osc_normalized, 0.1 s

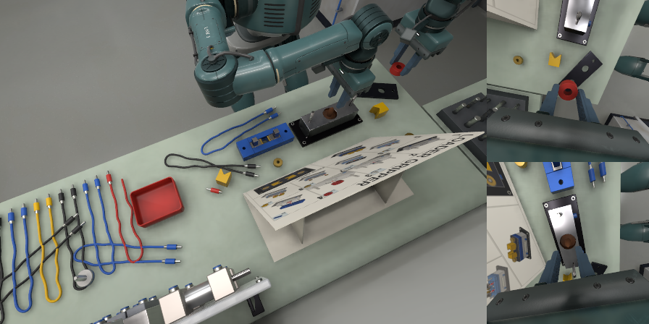R 393 -1 124, 1 1 -100, -100 0 -1, 30. L 383 195 147, 0 0 -100, -100 0 0, 34. Base. Camera 693 -380 667, -39 13 -91, 40 92 -4

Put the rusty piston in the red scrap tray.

[0.001, 0.000, -0.065, 0.009, 0.007, 0.000, 0.46, 0.000, 0.000, 0.000, 0.000, 0.000, 0.000, 0.99, 0.000, 0.000, 0.000]
